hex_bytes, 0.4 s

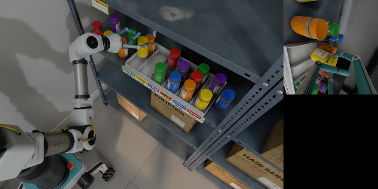R -12 657 705, 67 47 57, 52 -85 10, 65, tips 0 54 154, 15 8 200, -40 23 200. Base. Camera 1573, 0 85 52, 100 0 0

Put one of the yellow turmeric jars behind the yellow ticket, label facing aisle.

5ED90B894936CE8547B61800800800800800800800800800800800800
